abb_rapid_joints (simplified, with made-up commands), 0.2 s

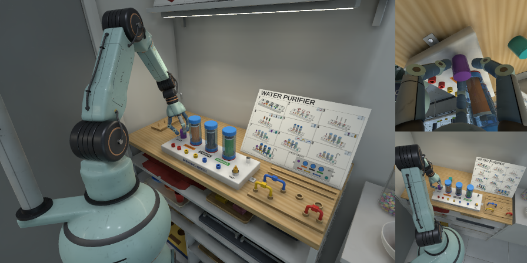R joints 24 29 107 -20 47 97, 367 -247 72, -24 -22 -95, -23 -93 27, 41, tips 0 -29 146, 26 15 146, -23 14 145. Torso joints 292. Base. Camera -599 -226 591, 87 -9 -48, -13 -99 -5
MoveAbsJ [23.6,29.3,107.4,-20.0,46.7,96.7], v10, fine, tool0;
g_MoveTo 41.3;
Set_thumb [0.0,-28.5,145.6];
Set_index [26.1,15.0,146.5];
Set_middle [-23.4,14.2,145.2];
Set_torso [292.5];
Set_base [0.0,0.0,0.0];

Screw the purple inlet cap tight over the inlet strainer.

MoveAbsJ [23.6,29.3,107.4,-20.1,46.7,68.8], v10, fine, tool0;
g_MoveTo 43.9;
Set_thumb [0.0,-29.8,146.6];
Set_index [26.5,15.5,146.3];
Set_middle [-25.1,14.8,146.3];
Set_base [0.2,0.0,0.0];
